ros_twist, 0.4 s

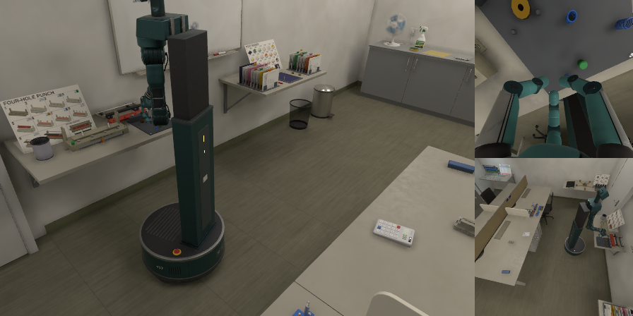R 317 -219 65, 1 0 -100, -99 -15 -1, 21, tips 0 -19 153, 16 9 153, -16 9 152. Base. Camera -908 1329 950, 32 -79 -52, -92 -39 2

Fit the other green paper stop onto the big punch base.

twist: {linear: {x: -0.067, y: -0.112, z: -0.037}, angular: {x: 0.01, y: 0.00, z: -0.19}}
gripper: {position: 0.021}
thumb: {thumb_x: 0.000, thumb_y: 0.000, thumb_z: 0.000}
index: {index_x: 0.000, index_y: 0.000, index_z: 0.000}
middle: {middle_x: 0.000, middle_y: 0.000, middle_z: 0.000}
cmd_vel: {linear: {x: 0.000, y: 0.000}, angular: {z: 0.000}}
